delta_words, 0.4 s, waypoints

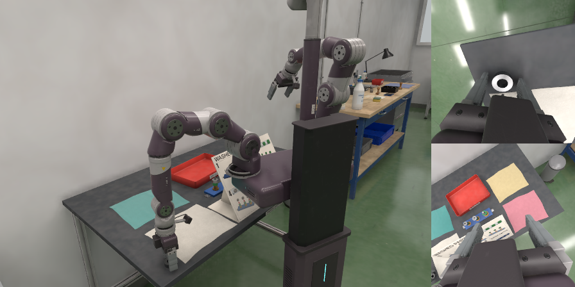R 296 293 1459, -24 84 48, 90 1 44, 94. L -192 746 855, 2 100 0, -45 0 90, 63. Base. Camera 761, -1 34 94, 100 4 0

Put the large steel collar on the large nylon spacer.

R right 1 up 1 tipaway 0 L down 2 cw 1 tipleft 1 B500500500
